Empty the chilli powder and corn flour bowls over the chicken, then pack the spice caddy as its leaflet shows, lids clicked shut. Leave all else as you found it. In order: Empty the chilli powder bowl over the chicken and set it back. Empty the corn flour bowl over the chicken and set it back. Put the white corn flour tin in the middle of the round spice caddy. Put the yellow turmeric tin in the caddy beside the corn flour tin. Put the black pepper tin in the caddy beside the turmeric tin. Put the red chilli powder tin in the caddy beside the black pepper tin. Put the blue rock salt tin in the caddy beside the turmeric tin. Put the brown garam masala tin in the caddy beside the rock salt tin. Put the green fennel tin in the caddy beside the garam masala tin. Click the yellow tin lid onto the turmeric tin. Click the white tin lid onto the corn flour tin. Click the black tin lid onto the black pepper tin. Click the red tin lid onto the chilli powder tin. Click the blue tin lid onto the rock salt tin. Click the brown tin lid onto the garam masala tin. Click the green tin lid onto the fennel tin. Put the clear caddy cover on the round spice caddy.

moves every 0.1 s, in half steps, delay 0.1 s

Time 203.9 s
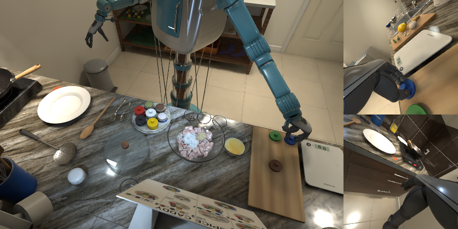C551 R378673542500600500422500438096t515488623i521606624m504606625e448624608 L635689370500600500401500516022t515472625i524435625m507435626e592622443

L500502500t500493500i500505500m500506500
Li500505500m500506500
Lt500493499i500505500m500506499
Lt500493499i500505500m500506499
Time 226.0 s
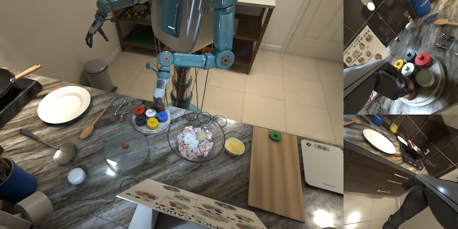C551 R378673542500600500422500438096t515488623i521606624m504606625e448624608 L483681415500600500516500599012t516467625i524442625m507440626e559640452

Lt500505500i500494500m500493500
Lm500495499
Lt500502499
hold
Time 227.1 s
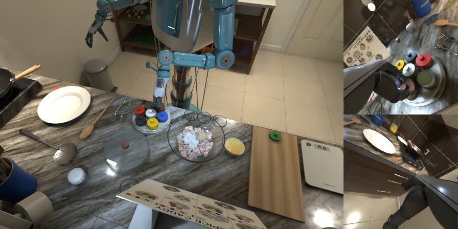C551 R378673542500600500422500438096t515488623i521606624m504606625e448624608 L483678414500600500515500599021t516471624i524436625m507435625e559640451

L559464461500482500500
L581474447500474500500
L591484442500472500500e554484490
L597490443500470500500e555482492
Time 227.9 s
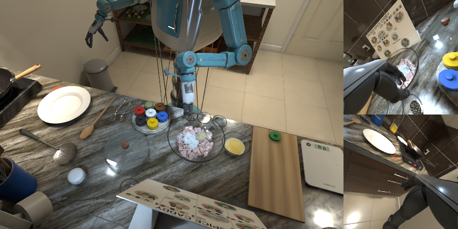C551 R378673542500600500422500438096t515488623i521606624m504606625e448624608 L520671393499600501475499597022t516472624i524435625m507434625e579633450

L606498456498464498500e537484514
L605498460498464498500e535484514
L607500462498464498500
L609500464500464498500
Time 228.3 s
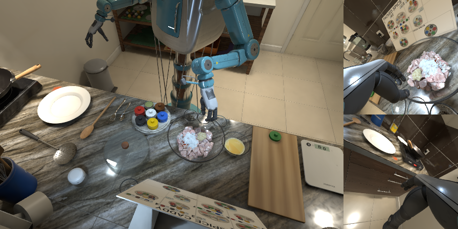C551 R378673542500600500422500438096t515488623i521606624m504606625e448624608 L543670385500600500450500587022t516472624i524435625m507434625e587630453

L610500469500462498500
L610500473500462500500
L609502477500464500500e521488511
L611502479498464498500e521486507
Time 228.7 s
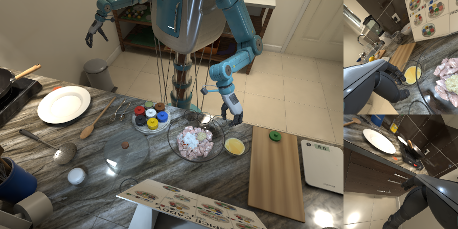C551 R378673542500600500422500438096t515488623i521606624m504606625e448624608 L566670379499600501429499570022t516472624i524435625m507434625e591628456

L613504481498464498500
L613506485500466498500
L612506489500468498500
L614508493500468498500
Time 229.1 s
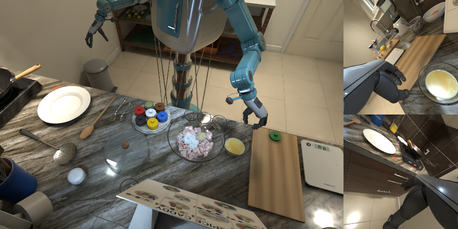C551 R378673542500600500422500438096t515488623i521606624m504606625e448624608 L590671375500600501414499550022t516472624i524435625m507434625e594626457

L613512495498468500500e514488498
L611518497498470500500
L605524500500474498500
L576532501500480498500
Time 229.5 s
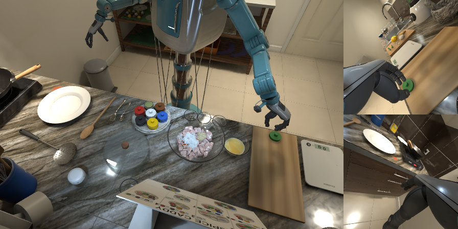C551 R378673542500600500422500438096t515488623i521606624m504606625e448624608 L613675375499600500405499530022t516472624i524435625m507434625e596623456

L544534501500486498500
L518522500
hold
L500500500
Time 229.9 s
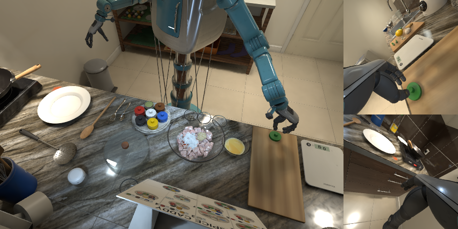C551 R378673542500600500422500438096t515488623i521606624m504606625e448624608 L619680375500600501403500524022t516472624i524435625m507434625e595624455

hold
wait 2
L500520498
L500540498
L498546500
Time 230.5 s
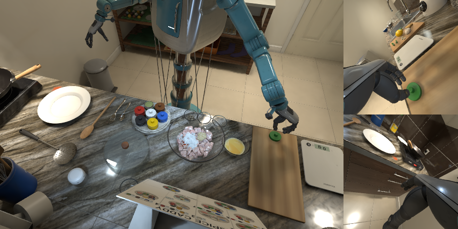C551 R378673542500600500422500438096t515488623i521606624m504606625e448624608 L619682375500600501403500524022t516472624i524435625m507434625e594625454

L498540500
L500524500
hold
hold
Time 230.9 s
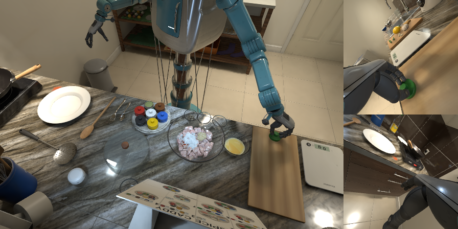C551 R378673542500600500422500438096t515488623i521606624m504606625e448624608 L619689375500600501403500524022t516472624i524435625m507434625e592626453

Lt500499500i500502500m500502500
Lt500497500i500504500m500505500
L500502500
Lt499497500i499504500m500505500
L500500500t499497500i499504500m500505500
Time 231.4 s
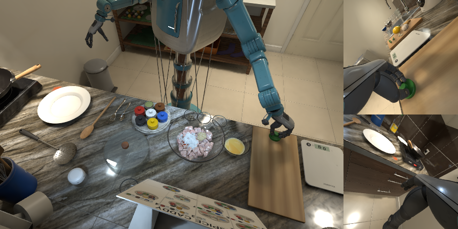C551 R378673542500600500422500438096t515488623i521606624m504606625e448624608 L619689375500600501403500524016t516469624i524438625m507439625e592626453

Li500504500m500505500
Lt500497500i500504500m500505500
Lt500502500i500504500m500500499
Li500505500m500499499
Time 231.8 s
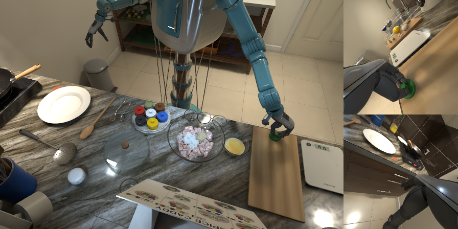C551 R378673542500600500422500438096t515488623i521606624m504606625e448624608 L619689375500600501403500524010t515468624i524443625m507443626e592626453

Lt500497500i500501500m500503499
Lt501490498i499502499m499506499
Lt501488498
Lt501489497i499503499m499505498
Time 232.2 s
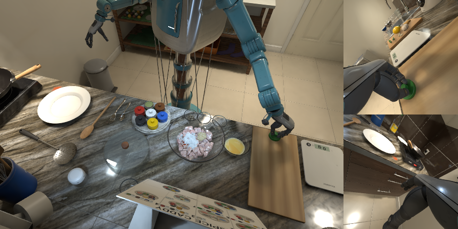C551 R378673542500600500422500438096t515488623i521606624m504606625e448624608 L619689375500600501403500524009t515468624i524444625m506444625e592626453

Lt501489496i499504498m500506497
Lt501490497
hold
hold
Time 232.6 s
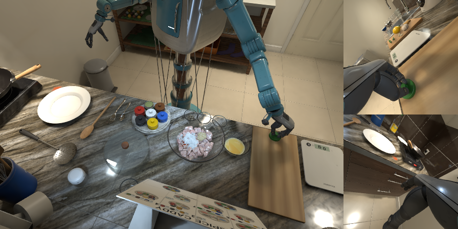C551 R378673542500600500422500438096t515488623i521606624m504606625e448624608 L619689375500600501403500524008t516467624i523444625m506444625e592626453

L500488500
L496474500
L482456496498508500500e517488508
L465442492500516500500
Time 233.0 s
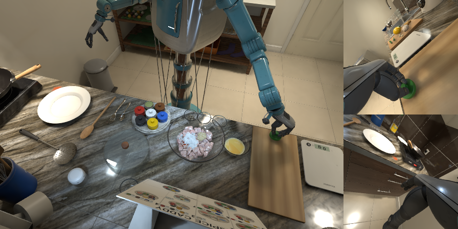C551 R378673542500600500422500438096t515488623i521606624m504606625e448624608 L619686375500600500403500525008t516467624i523444625m506444625e594625454

L439440485500522500500
L418448480500526500500t500488496
L402460478500528500500t500487496i499505499m499507497
L397470482502530500500t500485495i499506498m499508496e494502483
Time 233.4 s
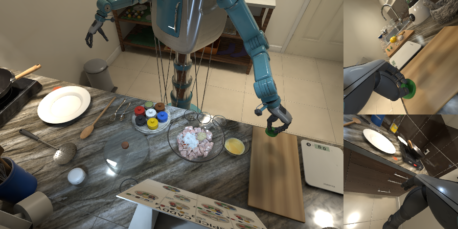C551 R378673542500600500422500438096t515488623i521606624m504606625e448624608 L605674372501600500409501541008t516467624i523444625m506444625e595624454

L395478486502532500500e494502483
L394482490500532502500t500485495m500509496e490502483
L394486494500532502500
L394488498500534502500
